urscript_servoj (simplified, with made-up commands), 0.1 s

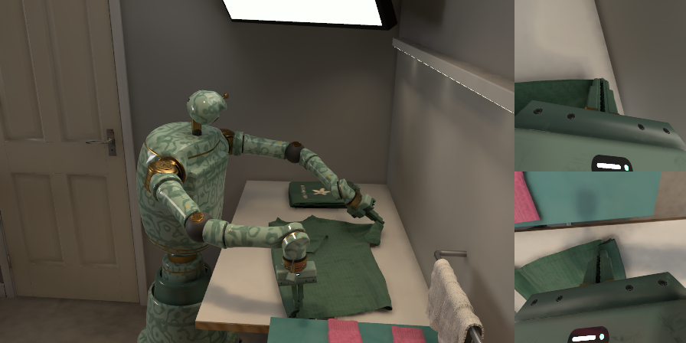R joints 84 39 -62 51 105 -109 -72, 645 -404 875, 8 3 -100, -91 -41 -8, 4. L joints 95 22 -105 60 58 -67 -21, 768 255 875, 70 31 -64, 71 -32 62, 4. Torso joints 256. Base. Camera 1010 -1574 1708, -37 87 -33, 92 38 -1
right: servoj([1.4630, 0.6883, -1.0747, 0.8925, 1.8340, -1.9084, -1.2527])
right: rq_move(246)
left: servoj([1.6575, 0.3925, -1.8307, 1.0460, 1.0148, -1.1683, -0.3674])
left: rq_move(247)
set_torso([0.256])
set_base([0.000, 0.000, 0.0000])

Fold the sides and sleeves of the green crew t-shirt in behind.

right: servoj([1.4610, 0.6896, -1.0766, 0.9091, 1.8366, -1.9116, -1.2361])
right: rq_move(253)
left: servoj([1.6573, 0.3927, -1.8305, 1.0460, 1.0144, -1.1679, -0.3665])
left: rq_move(255)
set_base([0.000, 0.000, -0.0003])
